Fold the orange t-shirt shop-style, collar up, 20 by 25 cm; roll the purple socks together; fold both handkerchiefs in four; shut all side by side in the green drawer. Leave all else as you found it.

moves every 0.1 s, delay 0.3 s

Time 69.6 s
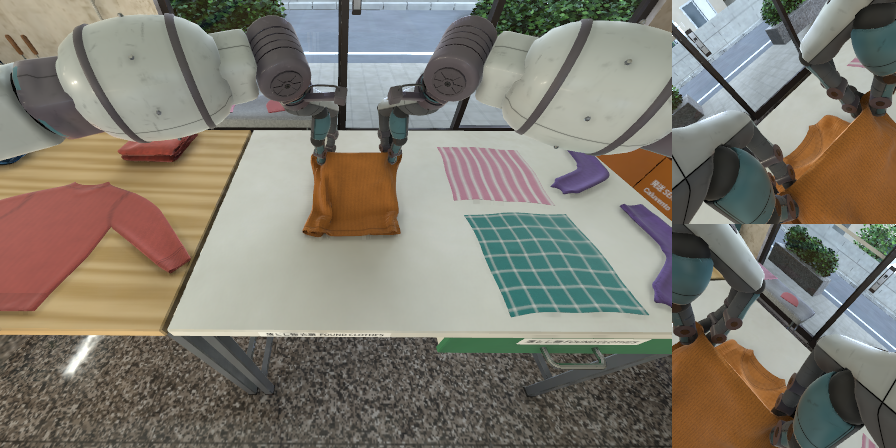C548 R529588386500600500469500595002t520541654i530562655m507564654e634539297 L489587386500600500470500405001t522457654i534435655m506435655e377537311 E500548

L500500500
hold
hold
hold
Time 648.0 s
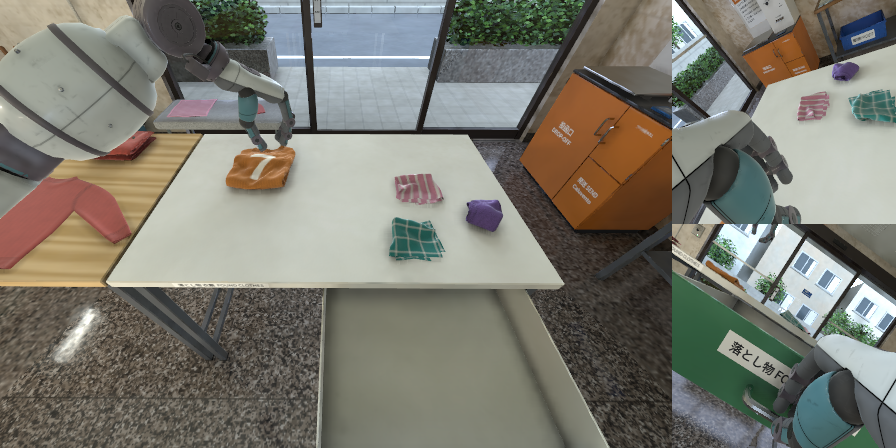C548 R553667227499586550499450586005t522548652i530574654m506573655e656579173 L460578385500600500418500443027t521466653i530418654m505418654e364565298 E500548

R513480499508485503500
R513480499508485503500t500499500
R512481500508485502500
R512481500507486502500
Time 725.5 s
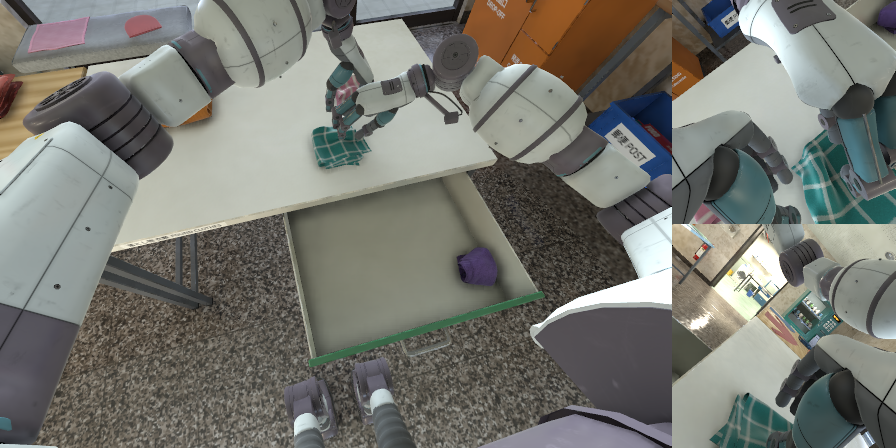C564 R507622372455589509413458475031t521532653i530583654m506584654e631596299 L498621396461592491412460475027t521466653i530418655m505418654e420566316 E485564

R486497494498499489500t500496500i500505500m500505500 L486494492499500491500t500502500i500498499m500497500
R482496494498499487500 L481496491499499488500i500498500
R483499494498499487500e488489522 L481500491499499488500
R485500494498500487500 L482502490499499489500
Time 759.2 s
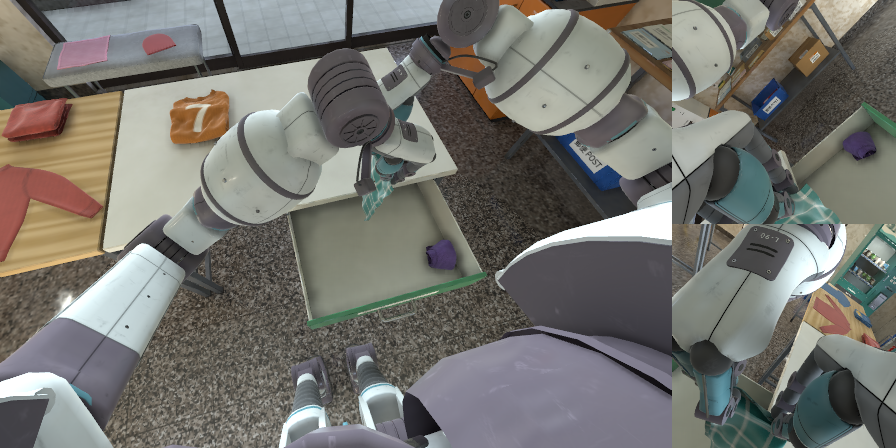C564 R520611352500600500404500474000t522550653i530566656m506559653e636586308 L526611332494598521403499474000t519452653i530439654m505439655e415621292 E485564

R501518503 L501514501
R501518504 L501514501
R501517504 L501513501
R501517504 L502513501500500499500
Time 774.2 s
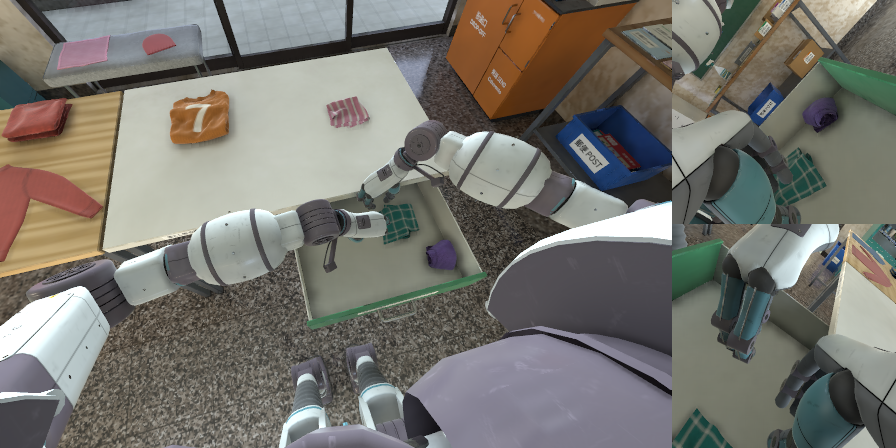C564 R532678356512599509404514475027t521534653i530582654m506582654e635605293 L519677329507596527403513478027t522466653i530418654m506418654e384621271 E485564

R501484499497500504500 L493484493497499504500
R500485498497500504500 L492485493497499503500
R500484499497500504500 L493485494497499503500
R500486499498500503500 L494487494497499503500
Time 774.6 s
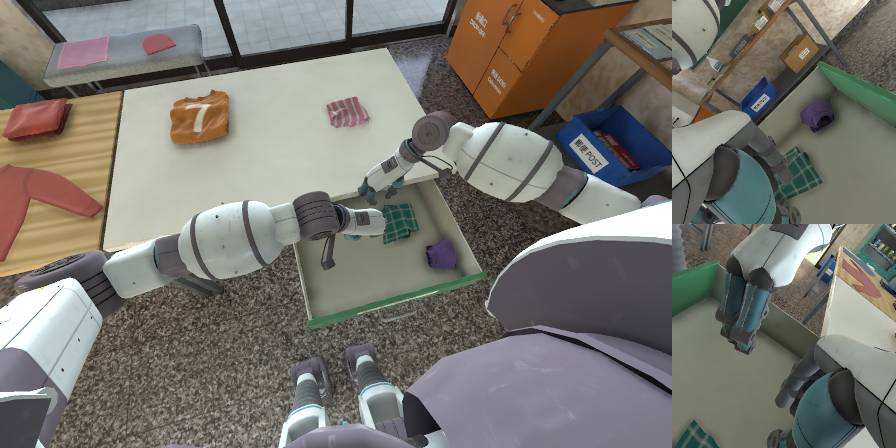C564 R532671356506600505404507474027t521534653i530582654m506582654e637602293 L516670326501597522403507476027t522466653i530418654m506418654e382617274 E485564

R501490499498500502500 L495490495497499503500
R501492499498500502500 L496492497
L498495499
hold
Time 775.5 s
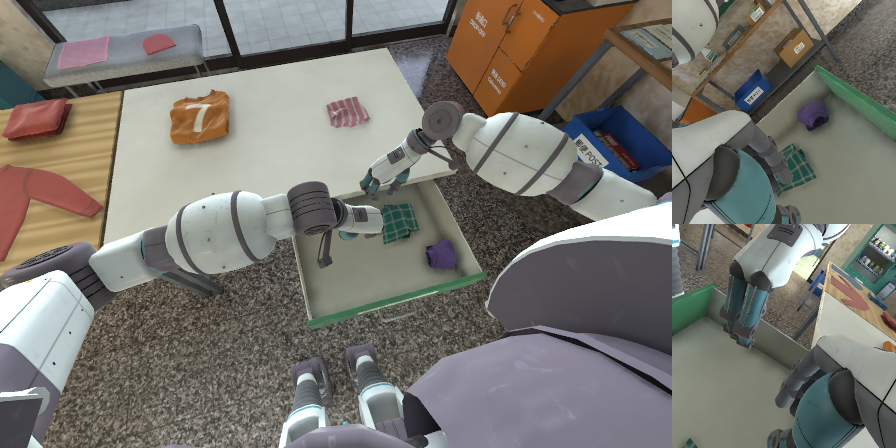C564 R532663355500600500403500474027t521534653i530582654m506582654e639599293 L512663322496598518403500474027t522466653i530418654m506418654e380613276 E485564

R495494520500504500500t500493500i500507500m500507500 L489496499499493497500t500508500i500493500m500493500
R491491529500506500500t500490500i500510500m500510500 L483495499499489496500t500509500i500492500m500492500
R489490534500508500500t500489500i500511500m500511500 L479493498500487495500t500506500
R489488538500509500500 L477493497500486494500
R489488540501509500500 L476492497500486494500
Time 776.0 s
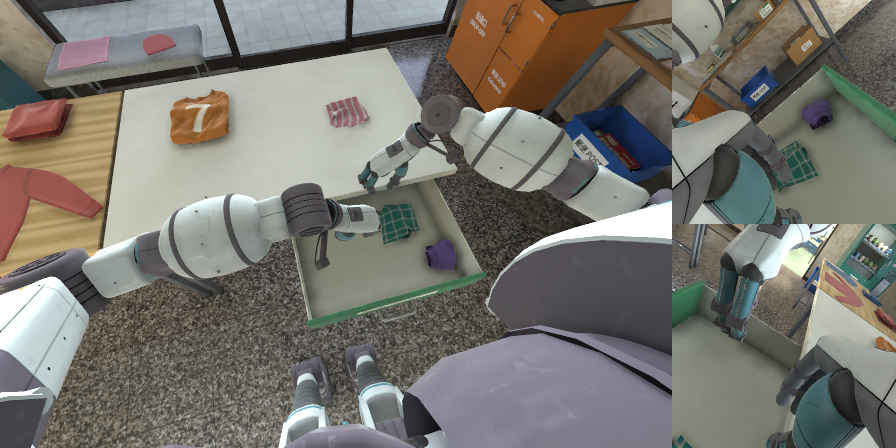C564 R530662360500600500402500478036t521530653i530587654m506587654e637600295 L509661322497599516406503467037t522471653i530413654m506413654e378614273 E485564

R489490541501509500500 L476492498500485494500
R488493542500510500500 L477492498500485494500
R488496542500512500500 L477493497499485494500e484500469
R488499542501512499500 L476493498500485494500
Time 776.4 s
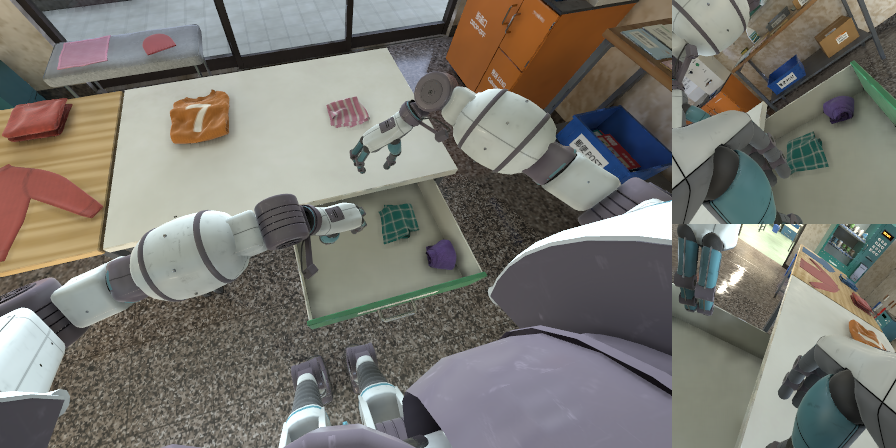C564 R526657377500600500400500491055t521521653i530596655m506596654e630603302 L499658321502599516415510448045t521475653i530409654m506409654e371616260 E485564

R488500542501512499500 L476493498500485494500
R487500542501512500500e477502519 L476494497500486494500
R487501542502513500500e477501519 L476495498501486494500
R487502543502513500500 L476496498502485494500
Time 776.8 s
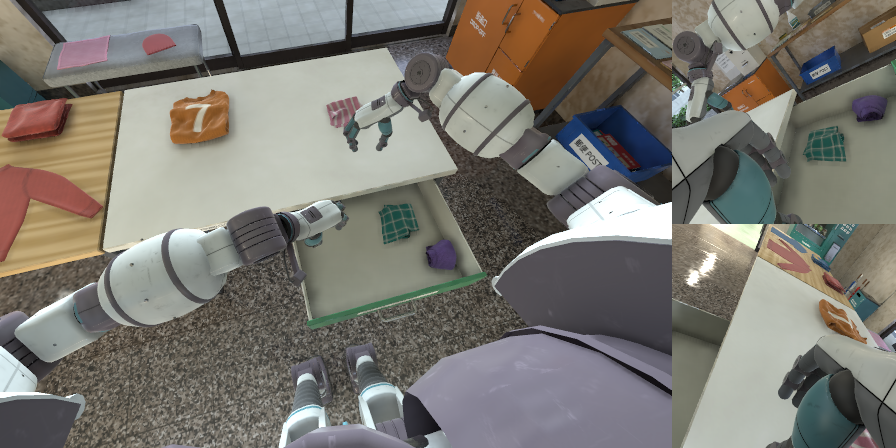C564 R520656395500600499400500507055t521520653i530596655m506596654e619606311 L489655320508598516430517431045t521475653i530409654m506409654e364616246 E485564

R487502542501512500500 L476497498502485494500
R487501542501512500500 L476498498502485494500
R485501542501512500500 L477499498503485494500
R484503541501511500500 L477501498503486494500
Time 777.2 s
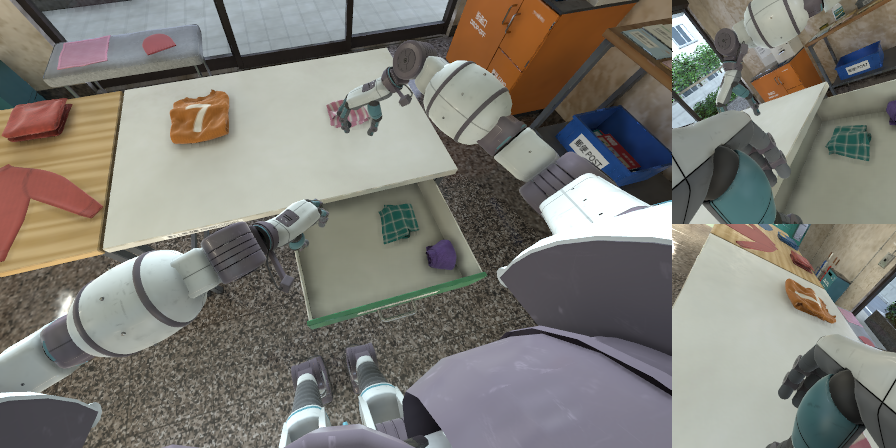C564 R515656413500600499403500526055t521520653i530596655m506596654e608607319 L479652319514597520449524418045t521475653i530409654m506409654e359616231 E485564

R482504540502509499500 L476501498503486494500e497498466
R481505539502508499500 L476501498503485494500e499498467
R479505538501506499500 L477501498504485494500
R478505538501506500500 L477501498504485494500
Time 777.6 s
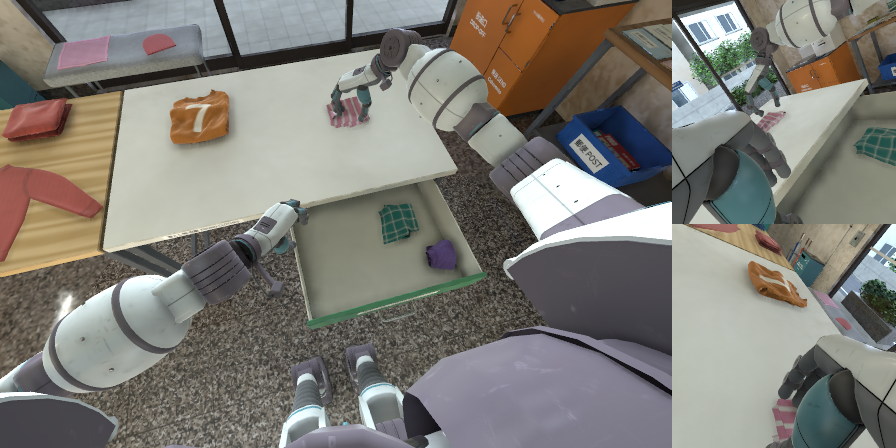C564 R509657431499600498409500541055t521520653i530596655m506596654e595606328 L469652318518595526470531410045t521475653i530409654m506409654e357616215 E485564

R476506538501506500500 L477501498503485494500
R477506537502505499500 L477501498503486494500
R478504535502505499500 L478501499503487495500
R482505531501505499500 L481502498503488496500
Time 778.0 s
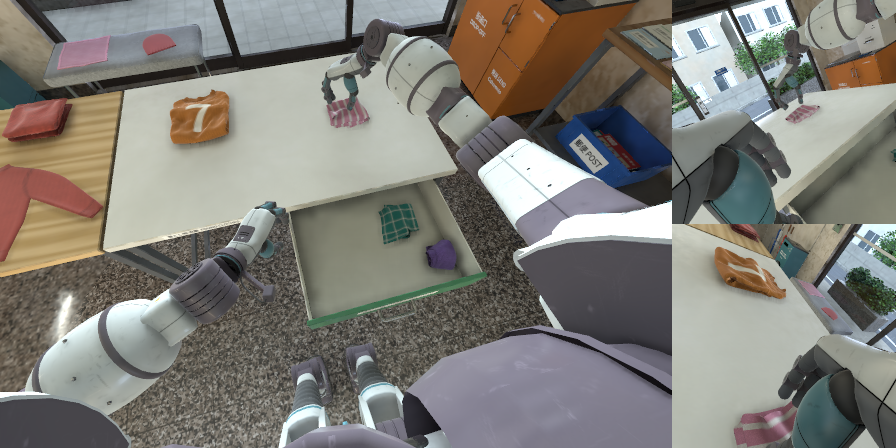C564 R499659448499600498413500550055t521520653i530596655m506596654e577603338 L459652318520591535494537407045t521475653i530409654m506409654e358615201 E485564

R485504525501504500500 L485501499502490496500e506502483
R489503518 L489501499502492497500e504501489
R495502510502501499500 L494500500e503501494
R499502504
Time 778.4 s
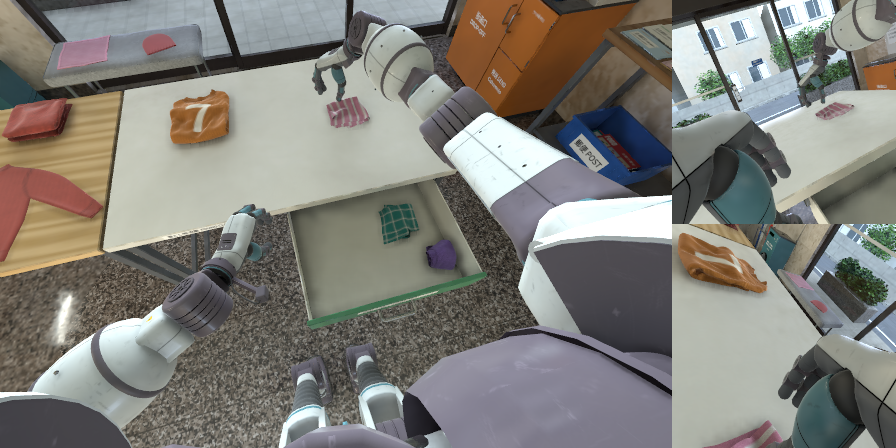C564 R491661462500600498417501556055t521520653i530596655m506596654e557594346 L451652317520588542514540409045t521475653i530409654m506409654e361616189 E485564

hold
hold
R500500500
hold
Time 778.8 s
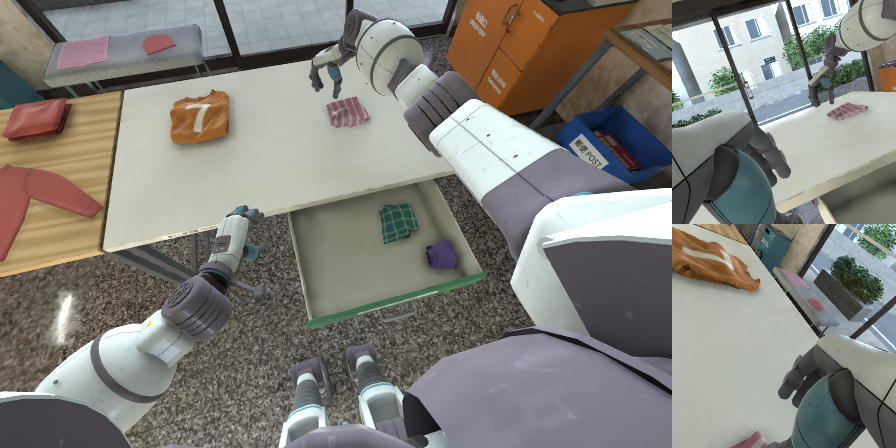C564 R489661465500600500418500557055t521520653i530596655m506596654e548588349 L448652317520587545519541411045t521475653i530409654m506409654e362616186 E485564

R502500499
R505502496
R509503494
R511504492
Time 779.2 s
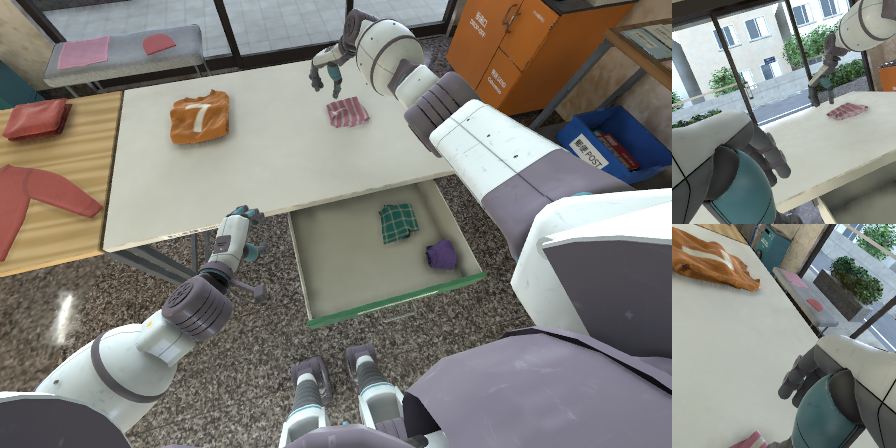C564 R489661465500600500418500557055t521520653i530596655m506596654e548589349 L448652317520587545519541411045t521475653i530409654m506409654e362616186 E485564

R513503492
R514504491
R514504490
R514504490
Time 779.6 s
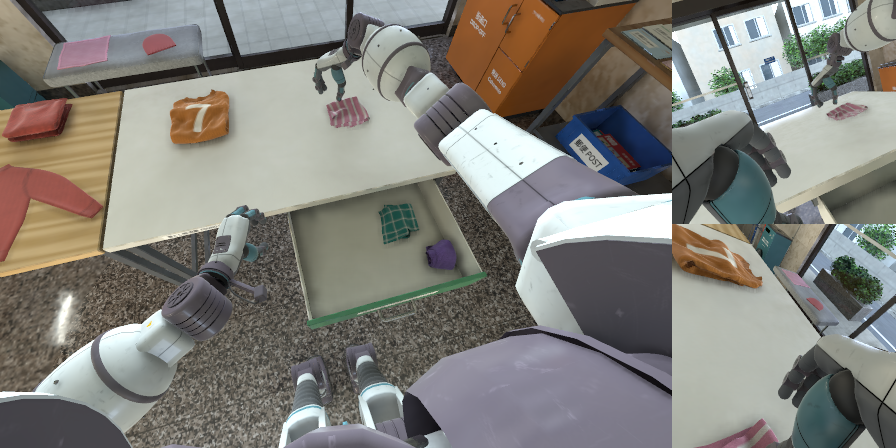C564 R493662463500600500418500557055t521520653i530596655m506596654e554593347 L448652317520587545519541411045t521475653i530409654m506409654e362616186 E485564

R514505490
R514506491e520507493
R512509492
R509512494
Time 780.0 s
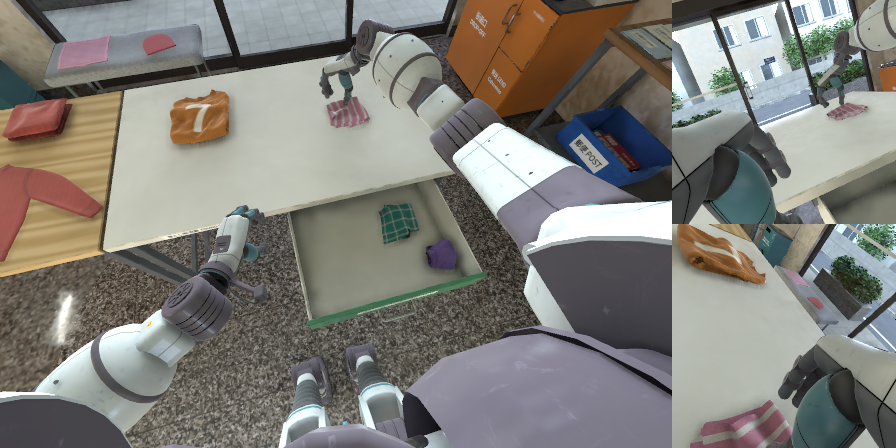C564 R499664459500600500418500557055t521520653i530596655m506596654e563598344 L448652317520587545519541411045t521475653i530409654m506409654e362616186 E485564

R506515496
R503514499
R501513499
R500511499
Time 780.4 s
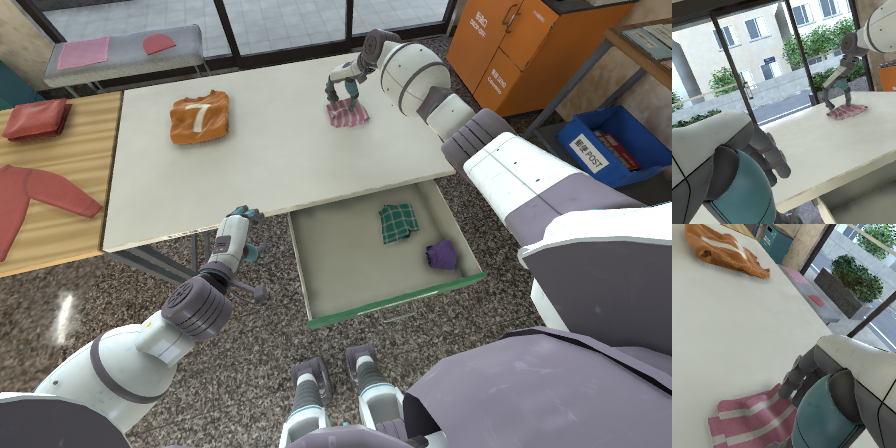C564 R503668455500600500418500557055t521520653i530596655m506596654e569601341 L448652317519587545519541411045t521475653i530409654m506409654e361616186 E485564

R500507500
hold
hold
hold
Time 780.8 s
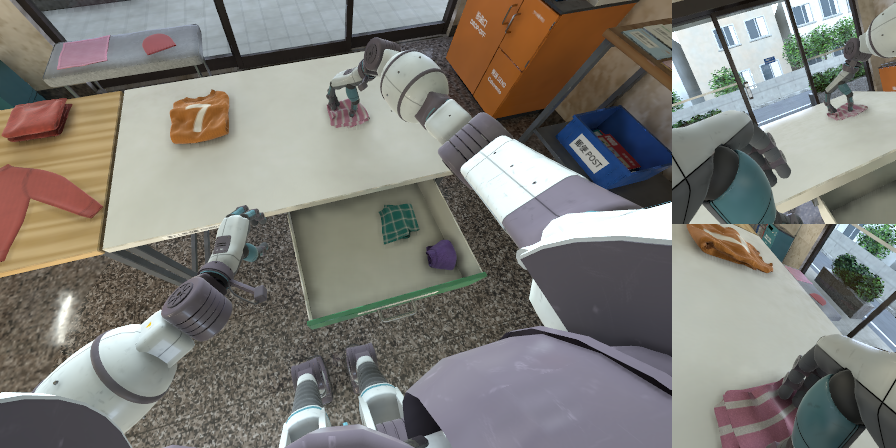C564 R504673455500600500418500557055t521520653i530596655m506596654e568602340 L448652317519587545519541411045t521475653i530409654m506409654e362616186 E485564

R500502500
R500503500
hold
hold
hold
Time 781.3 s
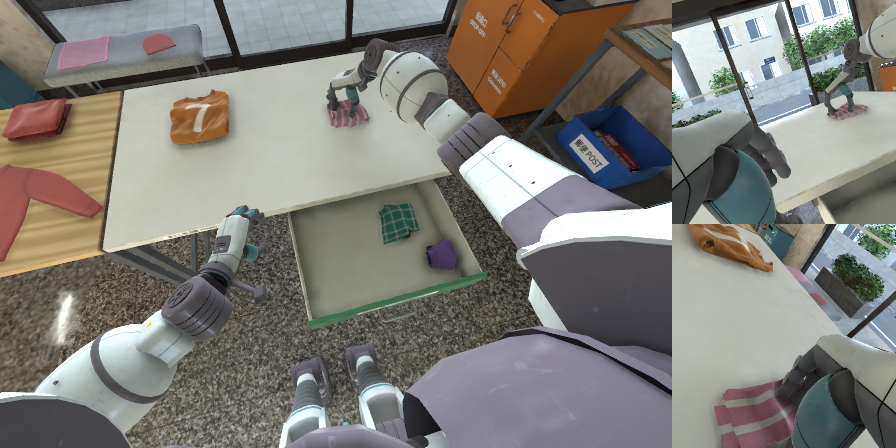C564 R504674455500600500418500557055t521520653i530596654m506596654e567602340 L448652317519587545519541411045t521475653i530409654m506409654e362616186 E485564

R500502496500502500500
R500502493500505500500
R501502490500507500500
R501502488500508500500m500500501
R500502486500509500500t501499500
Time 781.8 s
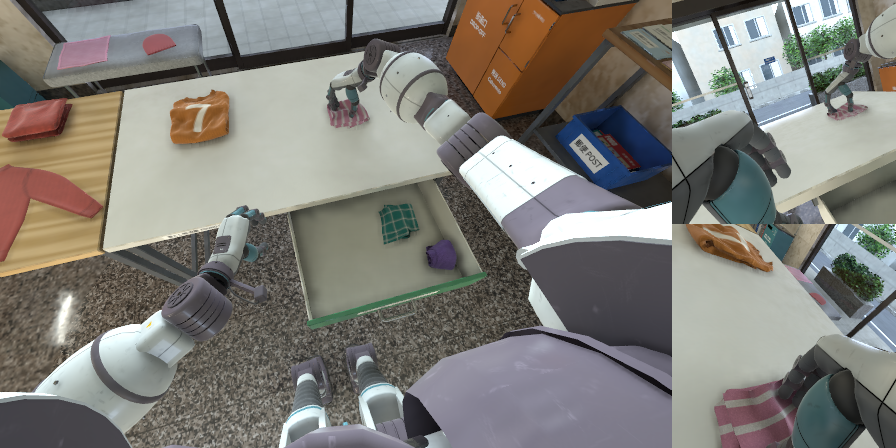C564 R504674455500600500418500558055t521520653i530596654m506596654e568603340 L448652317520587545519541411045t521475653i530409654m506409654e362616186 E485564

R499502485500509501500
R499502484500509501500
R500502484500509500500t501499500
R500502485500510500500
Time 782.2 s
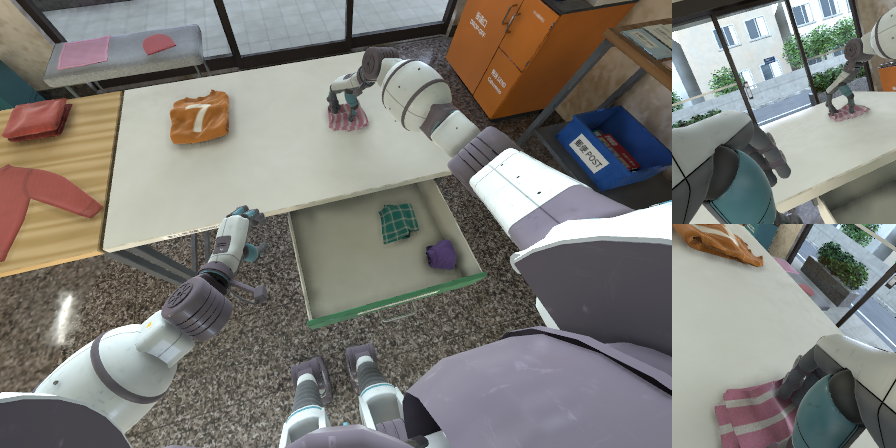C564 R504674450500600500426500567055t521520653i530596654m506596655e575608335 L448652317520587545519541411045t521475653i530409654m506409654e362616186 E485564

R500502485499510500500m501499500
R499502485499509500500
R500502485500509500500
R500502485500510500500m500500499e510507489
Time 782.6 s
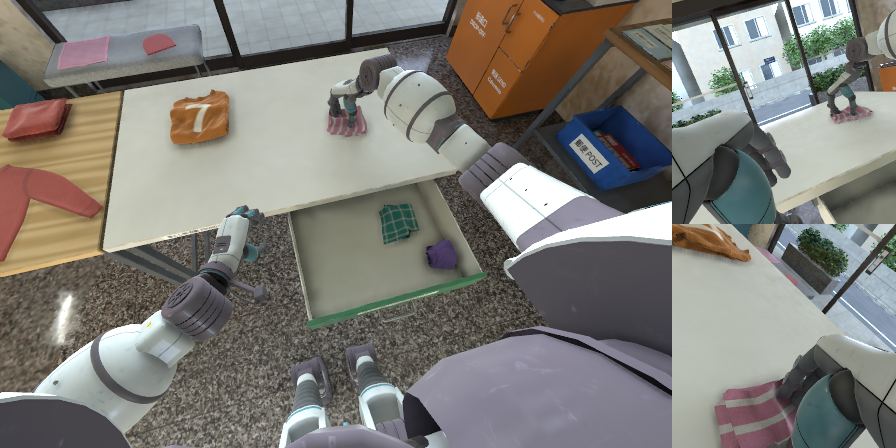C564 R503674444500600501436499577055t521520653i530596654m506596655e582612329 L448652317520587545519541411045t521475653i530409654m506409654e362616186 E485564

R500502485500510500500
R500502485500509500500
R500502485499509499500
R499502486499509499500t501499500
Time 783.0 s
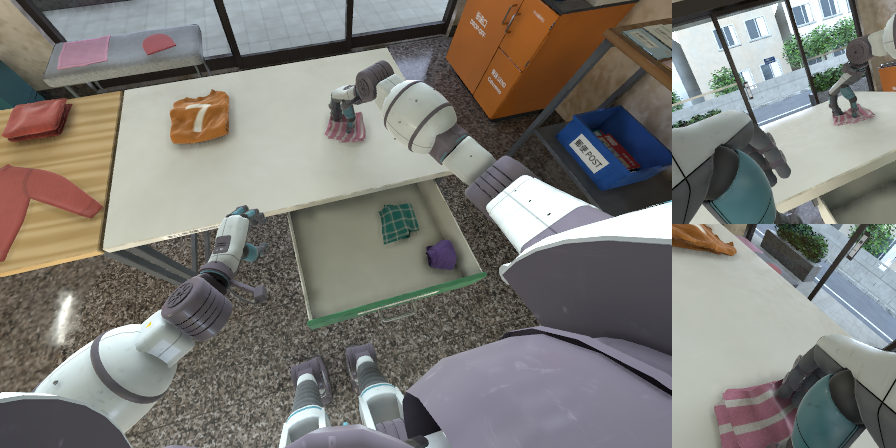C564 R503674437500600500447499585055t521520653i530596654m506595655e586616324 L448652317520587545519541411045t521475653i530409654m506409654e362616186 E485564

R499502488500508500500
R500502490500506500500m499500501
R500502492500504500500
hold
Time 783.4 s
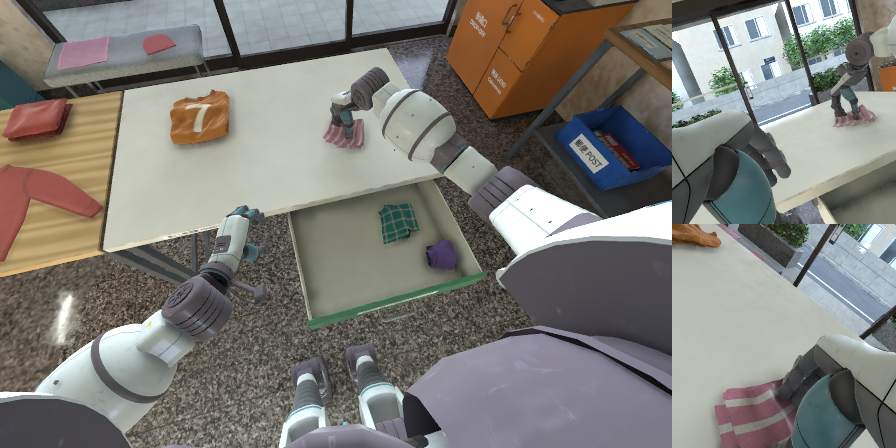C564 R503674431500600500459500591055t521520653i530596654m506596654e588619320 L448652317520587545519541411045t521475653i530409654m506409654e362616186 E485564

R500502498500501500500i500499500
hold
hold
R500502500m501500500
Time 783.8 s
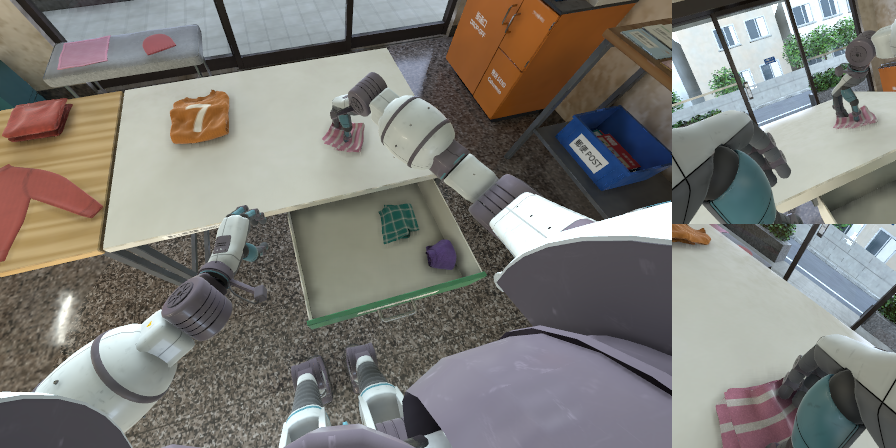C564 R503674428500600500465500594055t522520653i530596654m505596655e588621318 L448652317520587545519541411045t521475653i530409654m506409654e362616186 E485564

R500502499500501499500
R499502494499503499500
R499502489499506500500
R499502485500509500500
R498502482500511500500
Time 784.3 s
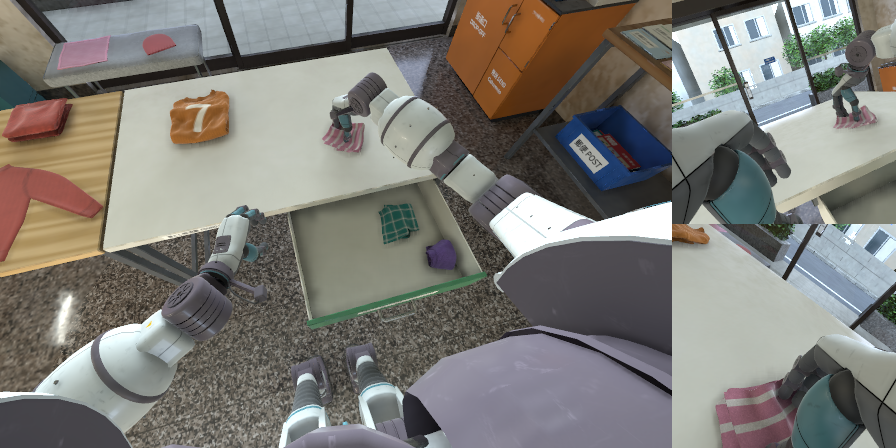C564 R503674428500600501466500594055t522520653i530595654m506596655e588622317 L448652317519587545519541411045t521475653i530409654m506409654e362616186 E485564

R497502481500512500500
R498502480500512500500t500499501
R498502480499512499500m499500500
R498502479499512499500t499499500
